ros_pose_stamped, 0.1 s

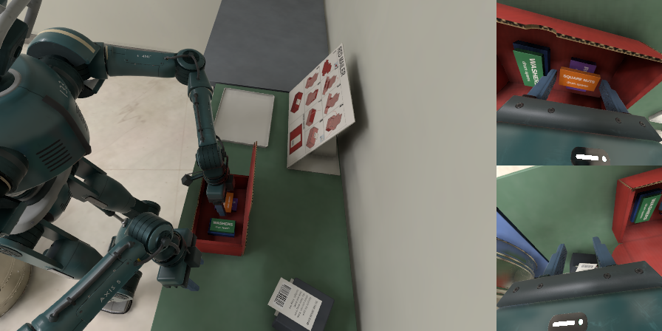R 465 -226 146, 34 -1 -94, -2 100 -1, 50. L 495 45 34, 20 0 -98, -1 100 0, 81. Base. Camera 549 -448 867, 1 61 -79, 99 10 8
right_pose: {position: {x: 0.4648, y: -0.2260, z: 0.1461}, orientation: {x: -0.010, y: 0.985, z: -0.005, w: 0.171}}
right_gripper: {position: 0.0501}
left_pose: {position: {x: 0.4947, y: 0.0445, z: 0.0342}, orientation: {x: -0.004, y: 0.995, z: -0.002, w: 0.102}}
left_gripper: {position: 0.0809}
base: {forward: 0.0000, left: 0.0000, turn_left: 0.000}

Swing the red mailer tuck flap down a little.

right_pose: {position: {x: 0.4648, y: -0.2259, z: 0.1461}, orientation: {x: -0.010, y: 0.985, z: -0.005, w: 0.171}}
left_pose: {position: {x: 0.4952, y: 0.0446, z: 0.0452}, orientation: {x: -0.004, y: 0.995, z: -0.002, w: 0.102}}
left_gripper: {position: 0.0860}
base: {forward: 0.0000, left: -0.0001, turn_left: 0.000}
